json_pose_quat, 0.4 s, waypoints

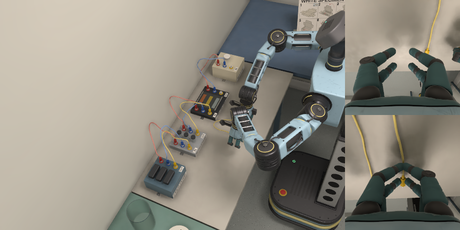R 393 113 34, 2 1 -100, -7 -100 -1, 0, tips 19 -3 131, 19 6 131, -19 12 130, -19 -10 130. L 377 277 79, 4 1 -100, -5 -100 -1, 25, tips 18 21 131, 19 -21 131, -19 -21 131, -19 21 131. Base. Camera 1 1263 1615, 38 -51 -77, -88 -45 -13
{"right": {"position": [0.393, 0.113, 0.034], "rotation": [0.004, -0.999, 0.035, -0.012], "gripper": 0.000, "thumb": [0.019, -0.003, 0.131], "index": [0.019, 0.006, 0.131], "middle": [-0.019, 0.012, 0.130], "ring": [-0.019, -0.010, 0.130]}, "left": {"position": [0.377, 0.277, 0.079], "rotation": [0.004, -1.000, 0.024, -0.019], "gripper": 0.025, "thumb": [0.018, 0.021, 0.131], "index": [0.019, -0.021, 0.131], "middle": [-0.019, -0.021, 0.131], "ring": [-0.019, 0.021, 0.131]}, "base": [0.000, 0.000, 0.000]}

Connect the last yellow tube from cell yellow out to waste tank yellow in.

{"right": {"position": [0.394, 0.054, 0.033], "rotation": [0.003, -0.999, 0.035, 0.002], "thumb": [0.019, 0.028, 0.106], "index": [0.019, -0.038, 0.090], "middle": [-0.019, -0.030, 0.096], "ring": [-0.019, 0.031, 0.096]}, "left": {"position": [0.379, 0.197, 0.060], "rotation": [-0.003, -0.999, 0.024, -0.021]}}
